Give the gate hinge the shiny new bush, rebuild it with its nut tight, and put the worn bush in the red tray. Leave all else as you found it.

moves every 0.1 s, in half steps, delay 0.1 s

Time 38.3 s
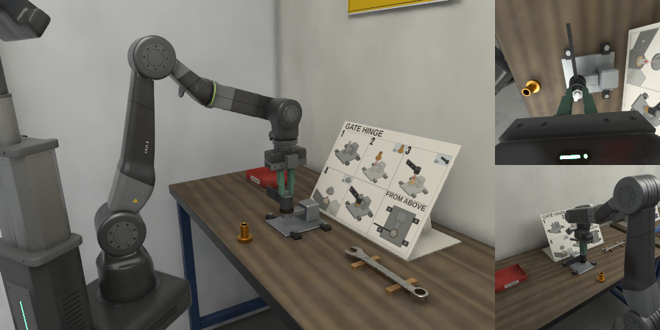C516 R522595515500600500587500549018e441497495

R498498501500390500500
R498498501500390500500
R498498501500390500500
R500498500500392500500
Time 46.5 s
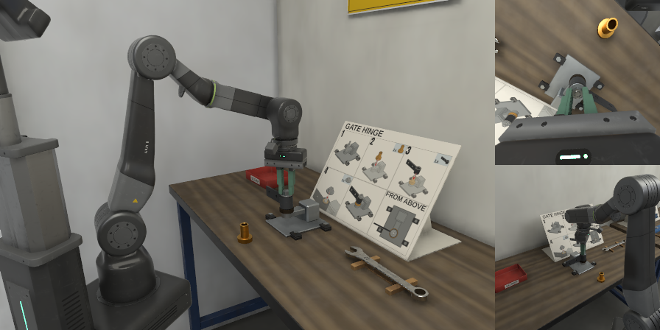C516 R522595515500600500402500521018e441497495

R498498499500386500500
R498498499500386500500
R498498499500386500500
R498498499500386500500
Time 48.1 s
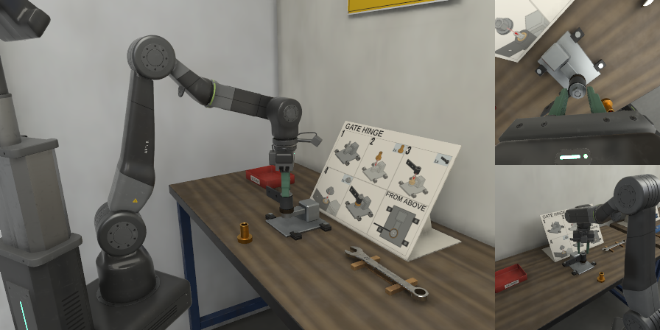C516 R522595515500600500484500401037e440496495

R498500499500556500500
R498498501500582500500
R498498501500602500500
R498498501500610500500
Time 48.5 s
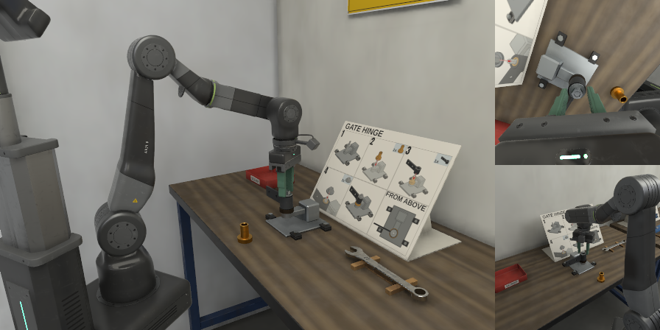C516 R522595515500600500432500427037e440496495

R498500499500610500500
R498500499500610500500
R498498501500612500500
R498498501500612500500
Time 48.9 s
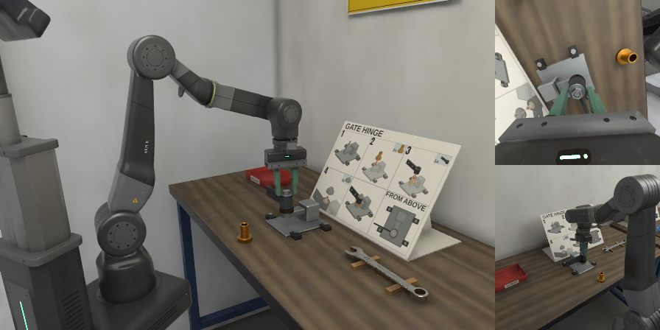C516 R522595514500600500400500491037e440496495

R498498501500610500500
R498498501500610500500
R498498501500610500500
R498500499500612500500
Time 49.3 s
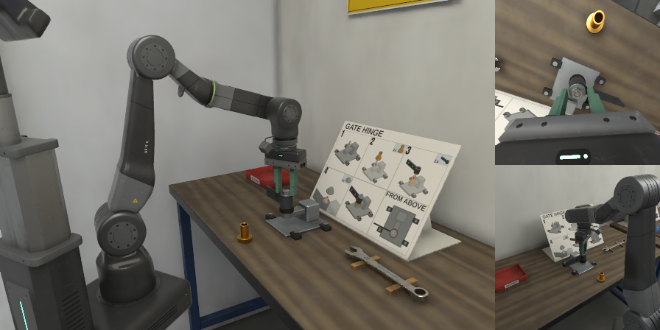C516 R522595515500600500426500568037e440496495

R499500498500612500500
R500498500500610500500
R498498501500610500500
R496500501500610500500
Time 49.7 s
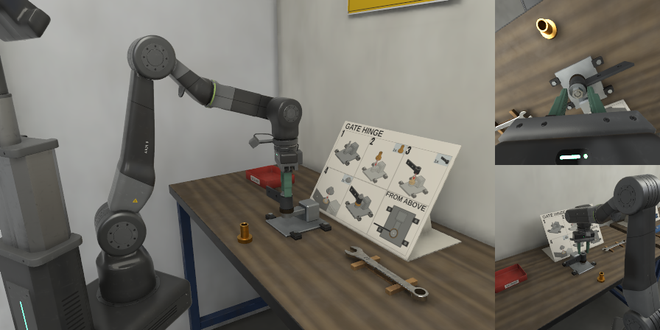C516 R522595515500600500512500599037e440496495

R498500501500612500500
R498498501500612500500
R498498499500610500500
R498498499500610500500
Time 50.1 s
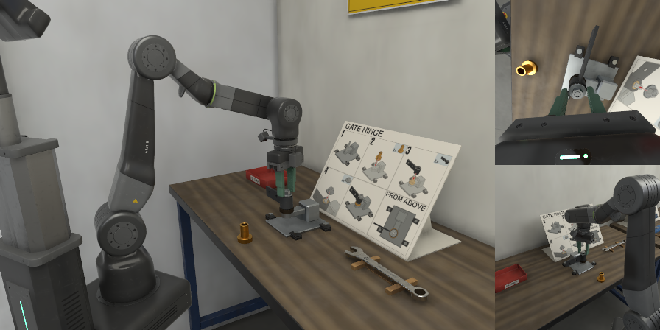C516 R522595515500600500582500558037e441497495

R498498501500612500500
R498500501500612500500
R498500501500608500500
R498498499499596498500
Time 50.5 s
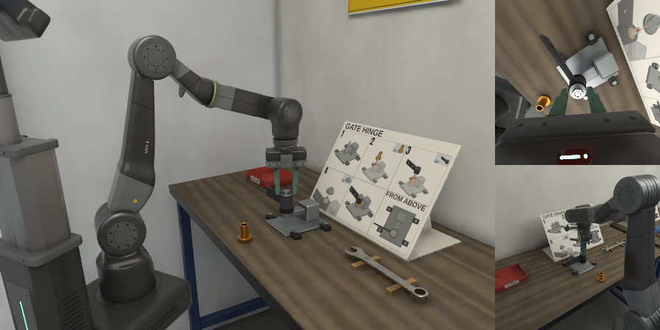C516 R522595515499600500599501488037e441497495

R498498499499580498500
R498498501500556500500
R500500500500532500472
R498500501500514500500
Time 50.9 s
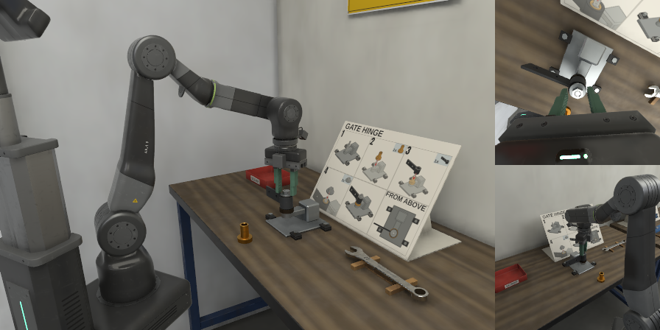C516 R522595515500600500579500439037e441497495

hold
R498498501
hold
hold
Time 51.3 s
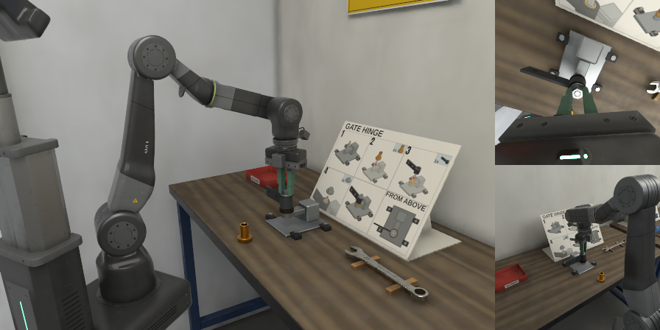C516 R522595515500600500578500437018e441497495

R498500501500494500500
R498500501500470500500
R498500501500442500500
R498500501500416500500
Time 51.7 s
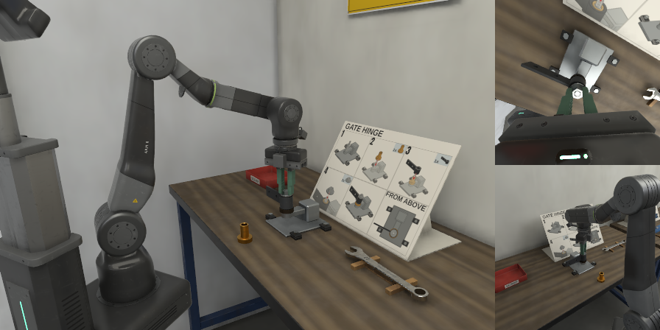C516 R522595514500600500590500456018e441497495

R498500501500396500500
R498500501502388499500
R498500501502388499500
R498500501500386500500
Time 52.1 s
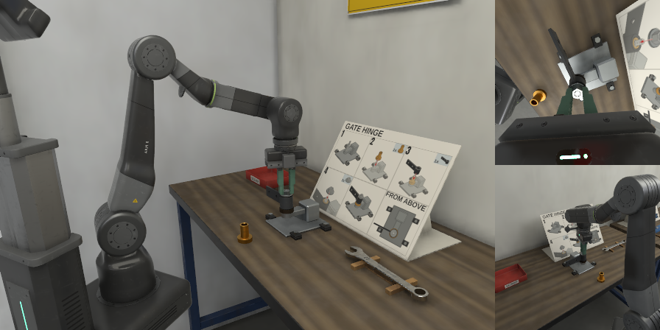C516 R522595514500600500597500525018e441497495

R498500501500386500500
R498500501500386500500
R498500501500386500500
R498500501500386500500
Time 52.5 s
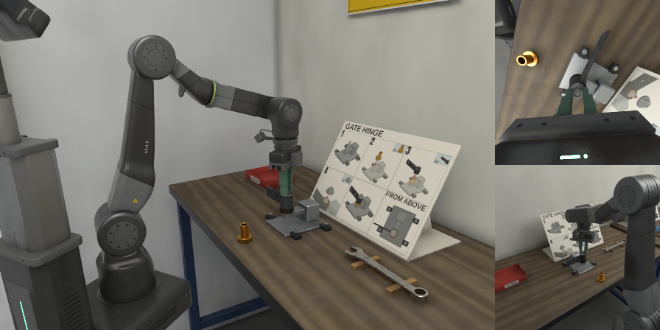C516 R522595515500600500535500594018e441497495

R498500501500386500500
R498500499500386500500
R498500499500386500500
R498500499500388500500
